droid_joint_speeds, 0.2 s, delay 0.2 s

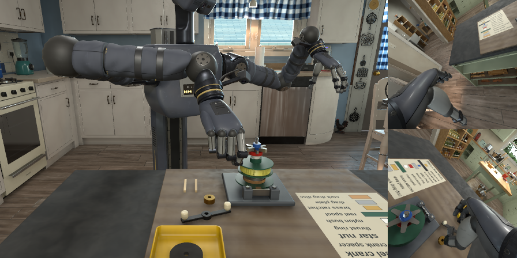R joints 103 46 -102 109 62 -73 79, 577 -184 115, 0 4 -100, 99 -17 0, 17, tips 17 24 107, 17 70 108, 7 43 74, -10 41 66, -22 39 60. L joints -12 73 51 127 82 -98 24, 378 425 212, 0 0 -100, -100 0 0, 96, tips 15 12 123, 21 -106 124, 4 -106 125, -13 -107 122, -28 -104 102. Torso joints 583. Base. Camera 989 -514 344, -83 49 -28, 51 86 0

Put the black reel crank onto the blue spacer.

[-0.21, 0.14, -0.15, -0.13, -0.27, 0.24, -0.02, 0.82, 0.000, 0.000, 0.000, 0.000, 0.000, 0.000, 0.000, 0.000, 0.000, 0.000, 0.000, 0.000, 0.000, 0.000, 0.000, 0.00, -0.01, 0.00, 0.00, 0.00, 0.00, -0.01, 0.00, 0.000, 0.000, 0.000, 0.000, 0.000, 0.000, 0.000, 0.000, 0.000, 0.000, 0.000, 0.000, 0.000, 0.000, 0.000, 0.000, 0.000, 0.000, 0.00]
